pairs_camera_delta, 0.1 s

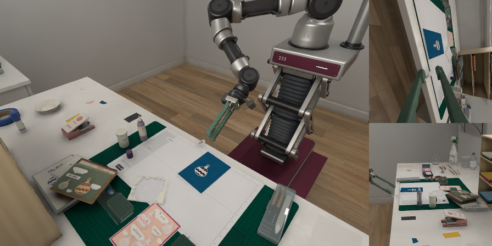R 99 42 811, -57 80 -17, -38 -44 -81, 29. Camera 557, -2 -80 -59

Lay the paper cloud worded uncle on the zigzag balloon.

position x=-2 y=-1 z=+29 rotation rx=-3.8 ry=-2.8 rz=+2.3
